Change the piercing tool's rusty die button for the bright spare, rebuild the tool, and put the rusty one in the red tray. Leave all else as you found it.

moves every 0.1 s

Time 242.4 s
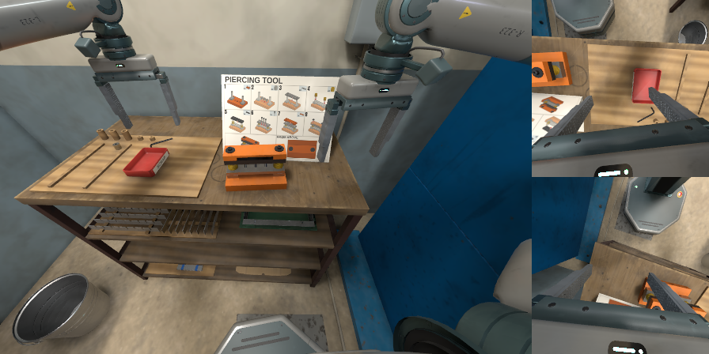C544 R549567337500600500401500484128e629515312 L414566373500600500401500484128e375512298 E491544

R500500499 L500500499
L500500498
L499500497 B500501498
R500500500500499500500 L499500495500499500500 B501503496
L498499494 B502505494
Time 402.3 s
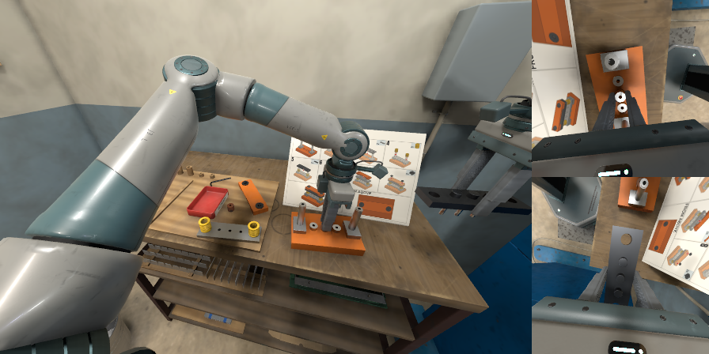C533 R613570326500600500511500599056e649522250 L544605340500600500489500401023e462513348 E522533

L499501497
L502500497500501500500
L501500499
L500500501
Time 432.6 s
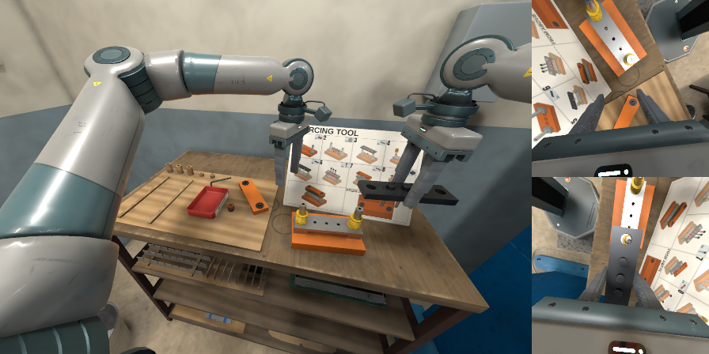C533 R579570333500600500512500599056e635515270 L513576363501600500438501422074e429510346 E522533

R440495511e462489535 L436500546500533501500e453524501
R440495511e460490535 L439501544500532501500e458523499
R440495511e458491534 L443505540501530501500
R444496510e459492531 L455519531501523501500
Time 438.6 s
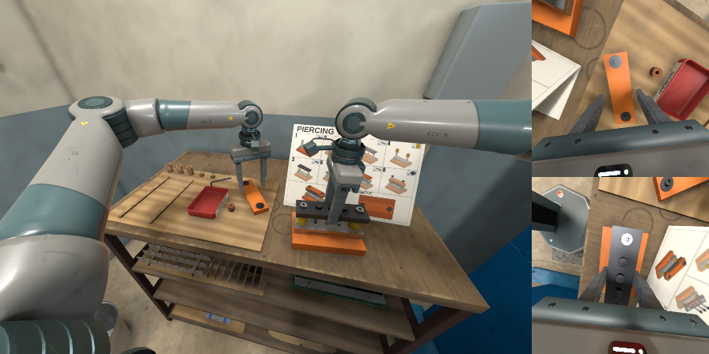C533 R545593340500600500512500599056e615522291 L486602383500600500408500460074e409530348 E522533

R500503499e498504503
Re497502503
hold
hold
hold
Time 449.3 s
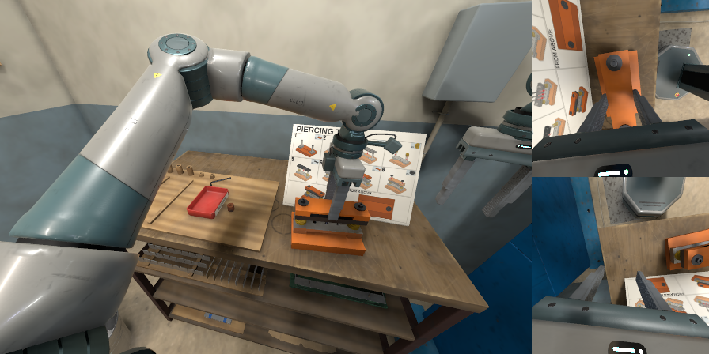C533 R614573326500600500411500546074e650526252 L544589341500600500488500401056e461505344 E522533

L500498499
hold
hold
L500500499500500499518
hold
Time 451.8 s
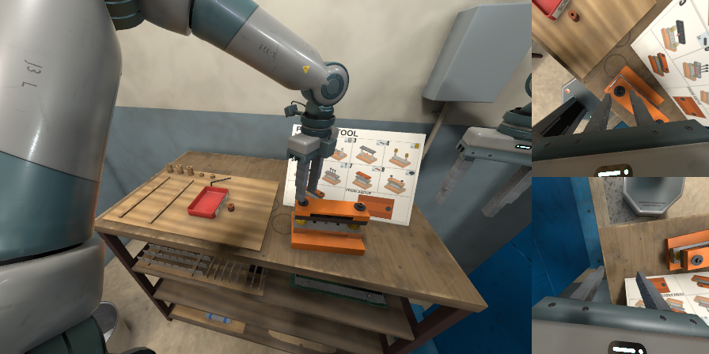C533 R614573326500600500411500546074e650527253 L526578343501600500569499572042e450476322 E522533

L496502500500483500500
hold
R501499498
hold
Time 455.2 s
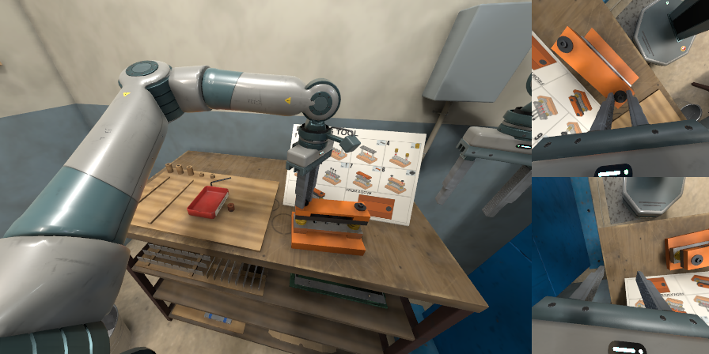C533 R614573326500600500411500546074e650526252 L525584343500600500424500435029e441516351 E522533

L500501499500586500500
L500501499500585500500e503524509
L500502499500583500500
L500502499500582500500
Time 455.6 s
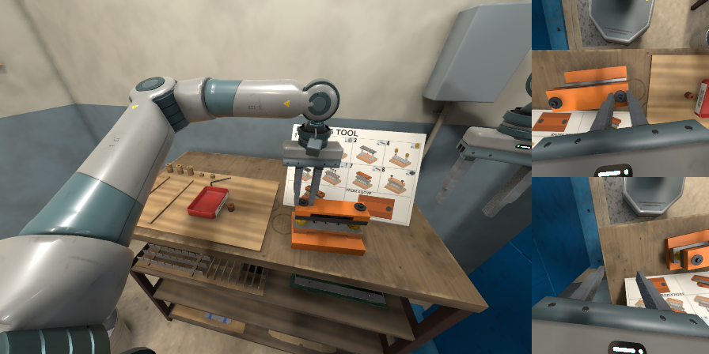C533 R614573326500600500411500546074e650527252 L525584343500600500402500518029e442522353 E522533

L500502499500582500500e504522507
L500502499500573500500
L500502499500551500500
hold
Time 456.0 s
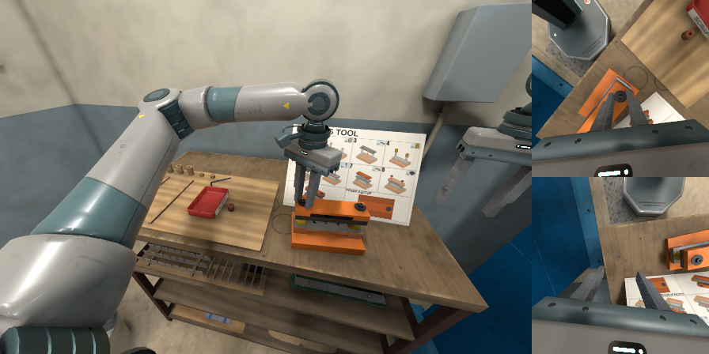C533 R614573326500600500411500546074e650527252 L525585343500600500442500581029e442528355 E522533

hold
hold
hold
hold
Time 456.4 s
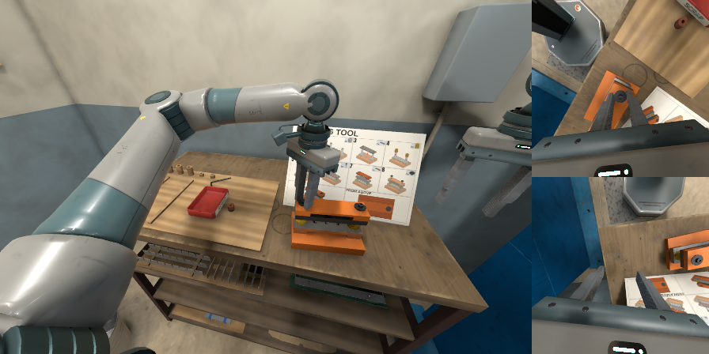C533 R614573326500600500411500546074e650527252 L525585343500600500450500587029e442529355 E522533

L500502499500501501511
hold
hold
hold
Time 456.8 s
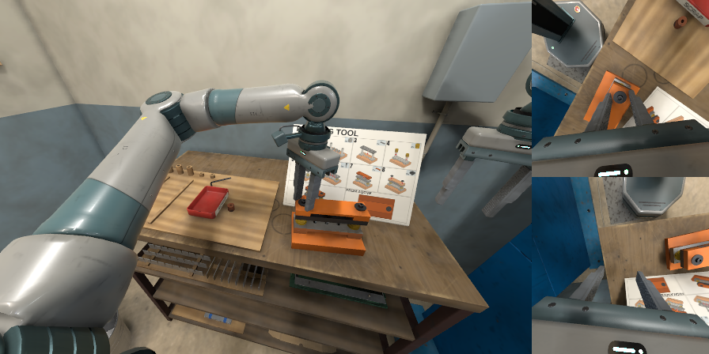C533 R614573326500600500411500546074e650527252 L525585343500600500451500587040e443529355 E522533

L501498498500491500500
L501498498501469500500
L501498498501447500500e498487496
L501498498501431500500
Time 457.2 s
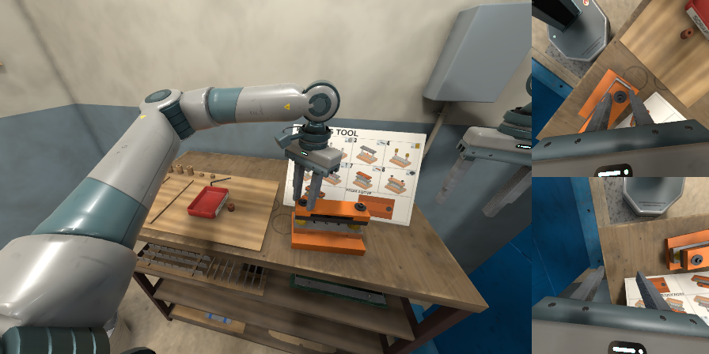C533 R614573326500600500411500546074e650527252 L525585343500600500438500579040e443527355 E522533

L500498499500423500500
L500498499500419500500e497482494
L500499499500417500500
L500500499500416500500e498478492
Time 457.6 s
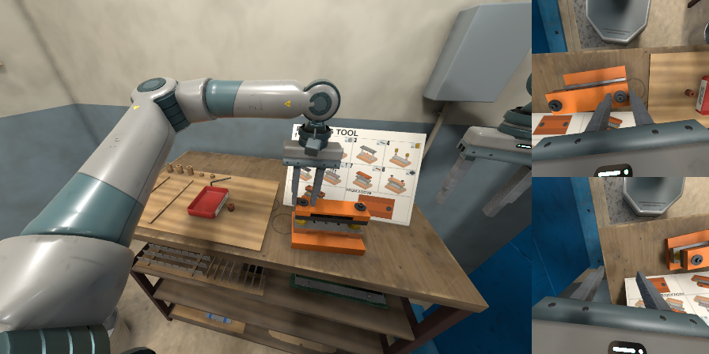C533 R614572326500600500411500546074e650526252 L525585343499600500400499500040e442521353 E522533

L501499499501416500500
L501499499501415500500
L501499498501415500500e499476490
L500499499500415500500
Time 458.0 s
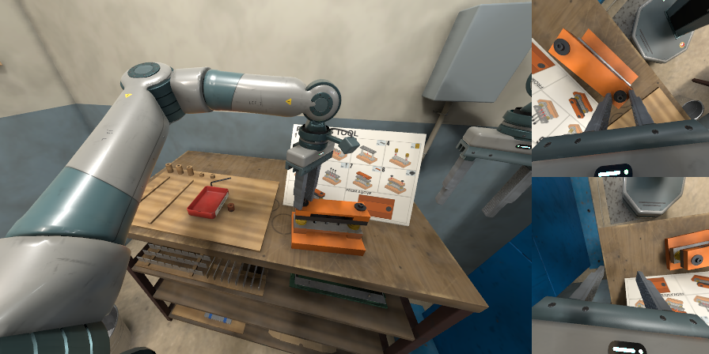C533 R614573326500600500411500546074e650527252 L525585343499600500437500422040e442514350 E522533

L500499498500415499500e500475488
L501499499500415499500
L501499498501415500500e503473485
L501499499501415500500
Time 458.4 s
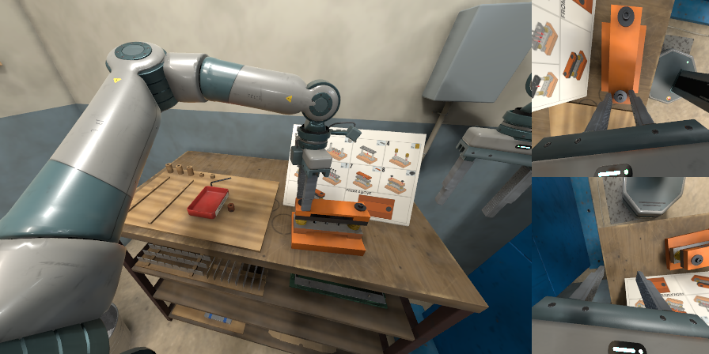C533 R614573326500600500411500546074e650527252 L525585343500600500510500400040e441507346 E522533

L501499499500415500500
L500499499500415500500e506472483
L500499499500416500500
L500499499501416500500
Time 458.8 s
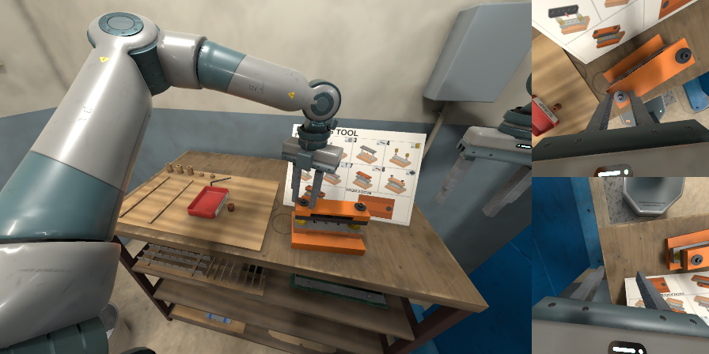C533 R614573326500600500411500546074e650526252 L525585343500600499589500455040e443498341 E522533

L501499499501416501500e512469477
L501499499500415500500
L501499498500415500500
L500499499500415500500
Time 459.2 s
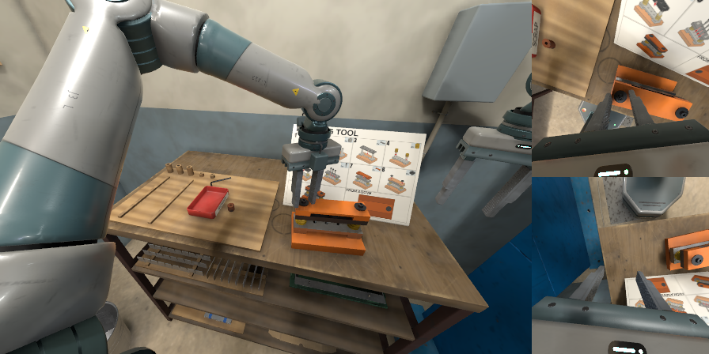C533 R614573326500600500411500546074e650527252 L525585343500600500591500541040e446488334 E522533

L500500499500421500500e520470471
L500500499500442500500
L500499499501466501461
L500499499
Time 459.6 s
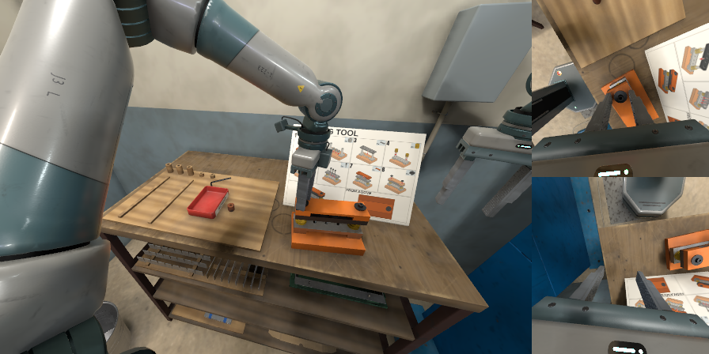C533 R614573326500600500411500546074e650527252 L525585343500600500544500590033e451480326 E522533

hold
L500499499500499500500
L500499499500506500500
L500499499500527500500
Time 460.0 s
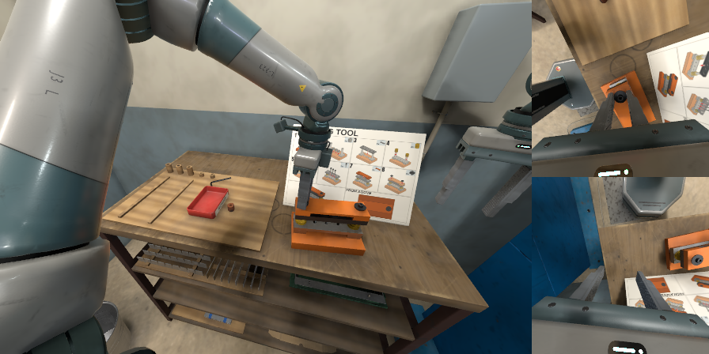C533 R614573326500600500411500546074e650527252 L525585343500600500541500591029e451480325 E522533

L500499499500551500500
L500499499500570500500
L500499499500580500500
L500499498499583500500
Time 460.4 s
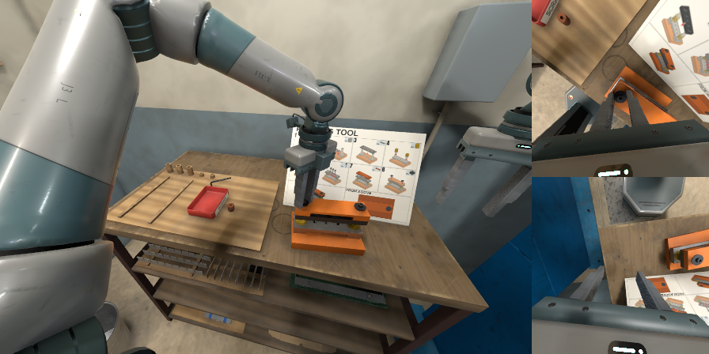C533 R614573326500600500411500546074e650526252 L525585343499600500586500551029e447486332 E522533

L500499498499584500500
L500499498499584499500e489534526
L500499498499584499500
L500499498499585499500
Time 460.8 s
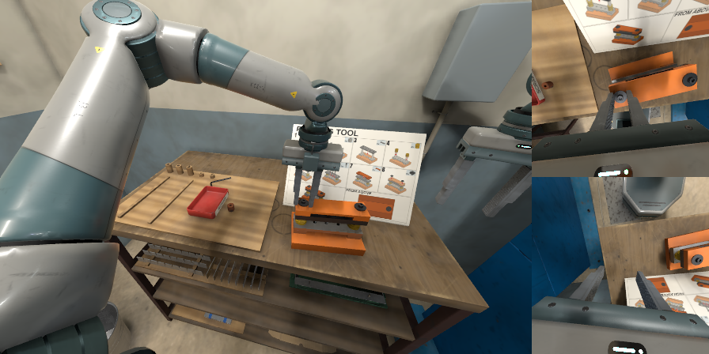C533 R614573326500600500411500546074e650526252 L525585343499600500594501466029e443496340 E522533

L500500498500585500500e494532520
L500500498499585500500
L500500498500585500500e497529516
L500500498499585500500
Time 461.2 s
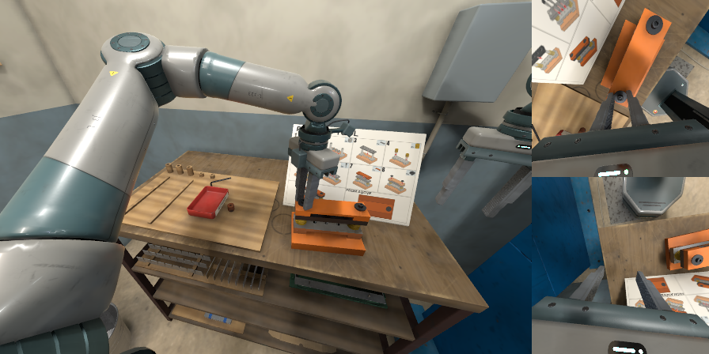C533 R614573326500600500411500546074e650527252 L525585343500600500533500406029e442506346 E522533

L500500498499585500500
L500500499499585500500e500528513
L500500499500584500500
L500500498500584500500
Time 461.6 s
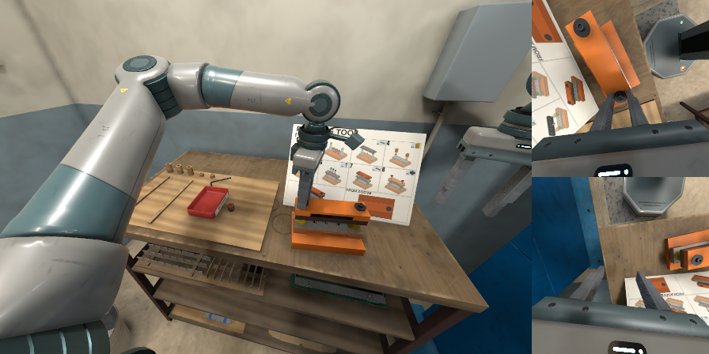C533 R614573326500600500411500546074e650526252 L525585343500600500447500415029e441513350 E522533

L500500498500584500500e502526511
L500500498500585500500
L500500498500585500500e503523509
L500500498500584500500
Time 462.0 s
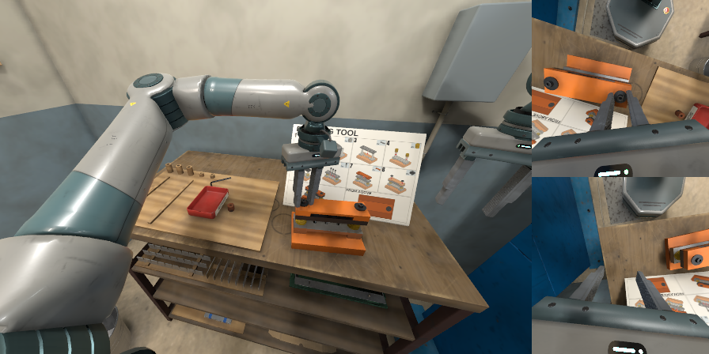C533 R614573326500600500411500546074e650526252 L525585343500600500401500487029e441521353 E522533

L500500498500583500500
L500500498500582501500e504521507
L500500498500578501500
L500500498500559501500
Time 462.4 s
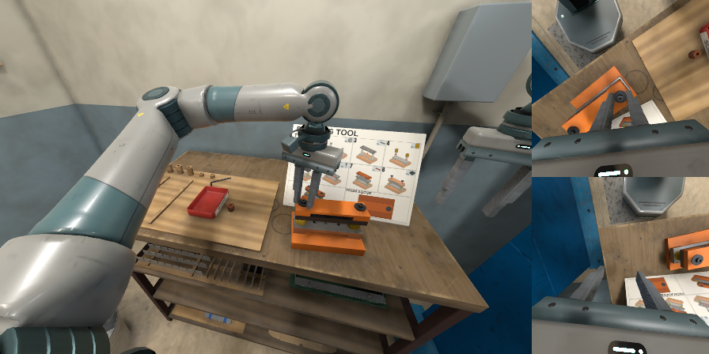C533 R614573326500600500411500546074e650527252 L525585343500600500419500559029e442527355 E522533

L500500499500536500500
hold
hold
hold
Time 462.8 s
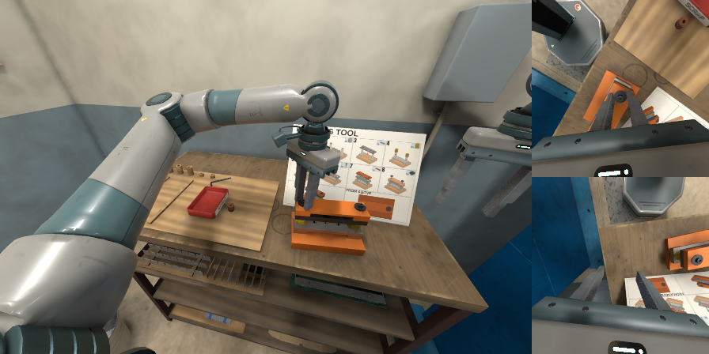C533 R614573326500600500411500546074e650527252 L525585343500600500450500587029e442530356 E522533

hold
L500500498500500501510
hold
L500499498500498500500
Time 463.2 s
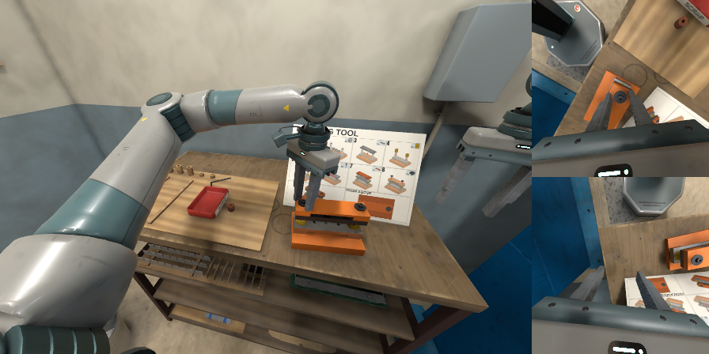C533 R614573326500600500411500546074e650527252 L525585343500600500450500587039e443530356 E522533

L501498499500479500500
L501497499500456500500e499487496
L501497499500436500500
L501498498500425500500
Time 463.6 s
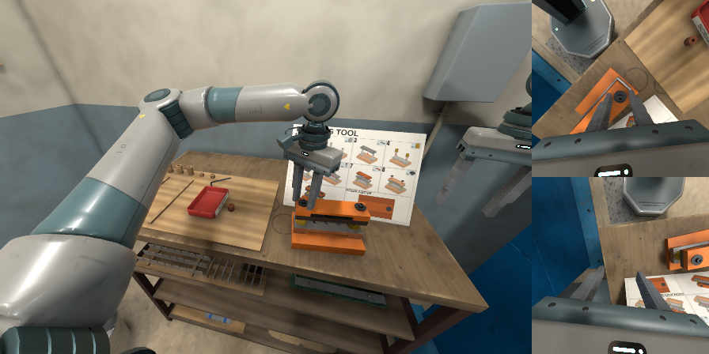C533 R614573326500600500411500546074e650527252 L525585343500600500424500566039e442527355 E522533

L500498498500421500500e498482494
L500499499500418500500
L500499499500417500500e498478492
L501499499500415500500
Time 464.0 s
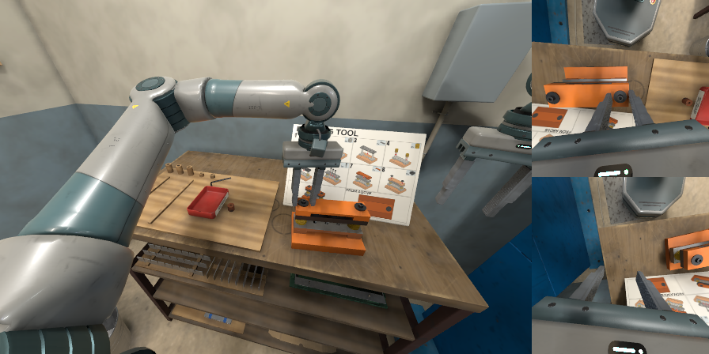C533 R614573326500600500411500546074e650527252 L525585343500600500401500487039e441521353 E522533

L501499499501415500500
L501499498500415500500e500477490
L500499499500415500500
L500499499500415500500
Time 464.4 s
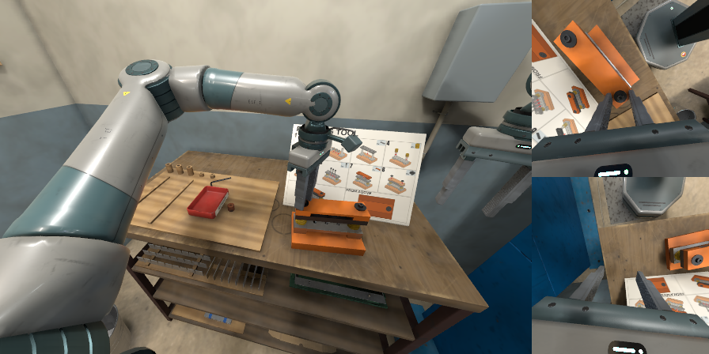C533 R614573326500600500411500546074e650527252 L525585343500600500448500415039e441513350 E522533

L500499499500415500500e502475488
L501499499501415500500
L501499498501415500500
L501499498501416500500e505473485
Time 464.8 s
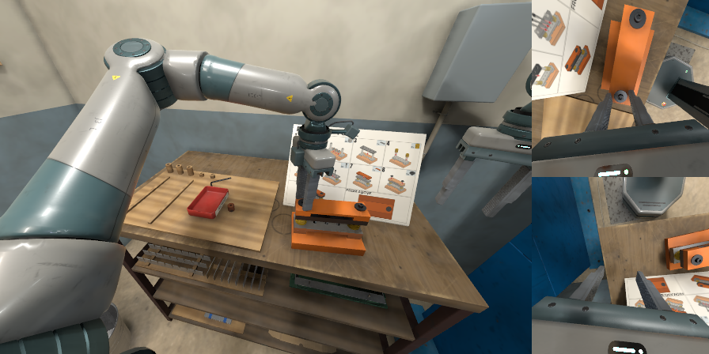C533 R614573326500600500411500546074e650527252 L525585343500600500523500403039e442505346 E522533

L500499498500416500500
L500499499500415500500e507471481
L500499499500415500500
L501499499500415500500
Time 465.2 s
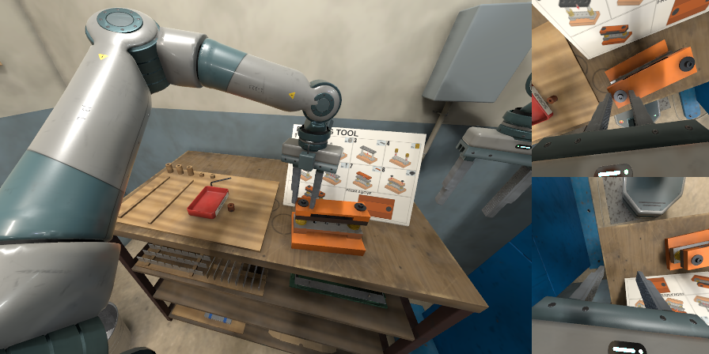C533 R614573326500600500411500546074e650527252 L525585343500600500594500467039e443497340 E522533

L501499499500415500500
L500499499500415500500e515469475
L500500499501415501500
L500500499501416501500
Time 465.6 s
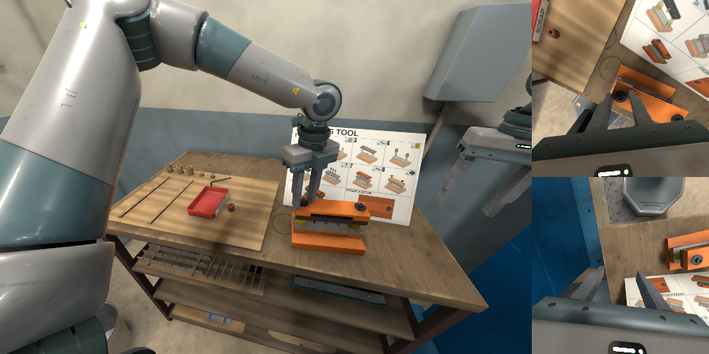C533 R614573326500600500411500546074e650527252 L525585343500600499585500553039e447487333 E522533

L500500499501433501500
L501499499500457500461
hold
hold
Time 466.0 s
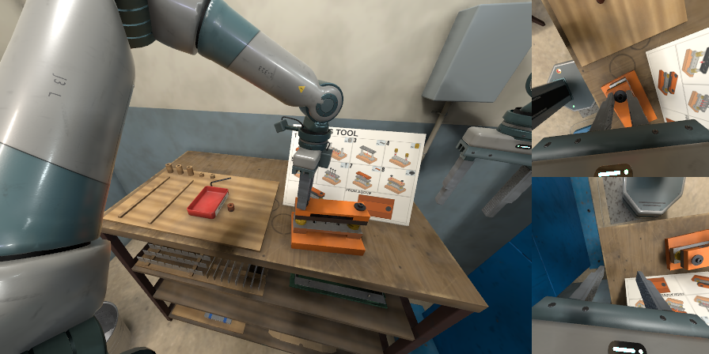C533 R614573326500600500411500546074e650527252 L525585343500600500542500591029e450481327 E522533

hold
L500499499500501500500
L500499499500518500500
L500499499500542500500
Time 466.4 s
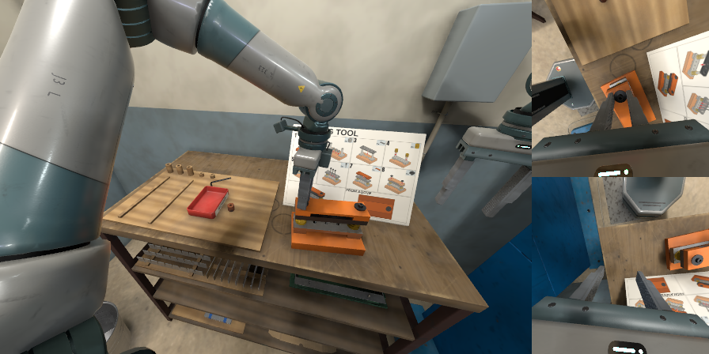C533 R614573326500600500411500546074e650527252 L525585343500600500543500590029e450481327 E522533

L500499499500564500500
L500499499500577500500
L500499499500582500500e486533528
L500499499500584500500
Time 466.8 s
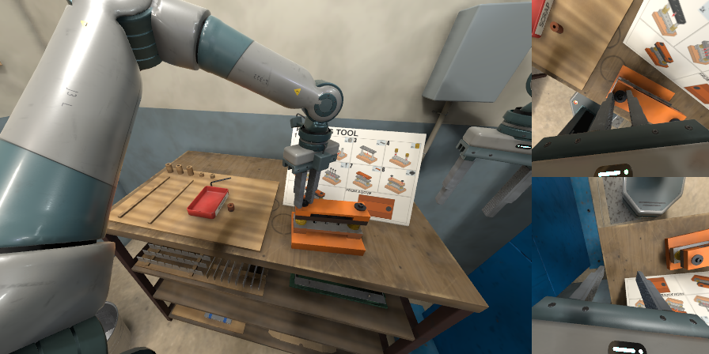C533 R614573326500600500411500546074e650527252 L525585343499600500592501540029e446489334 E522533

L500499499500584499500
L500499499500584499500e491533523
L500499499499584499500
L500499499500585500500
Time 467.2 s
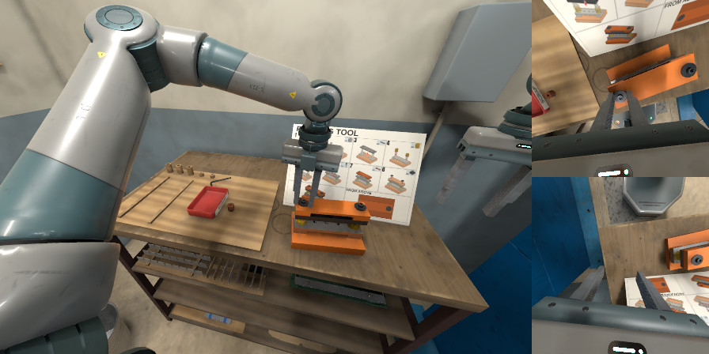C533 R614572326500600500411500546074e650526252 L525585343500600500593500464029e443498341 E522533

L500499499500585500500e496531519
L500499499500585500500
L500499499499585500500e498527515
L500499499499585500500
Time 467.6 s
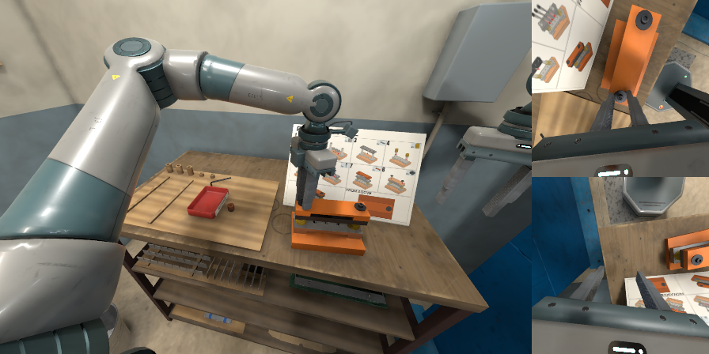C533 R614573326500600500411500546074e650526252 L525585343500600500520500402029e441507347 E522533

L500500499499585500500
L500500498499584500500e500527513
L500500498500584500500
L500500498500585500500
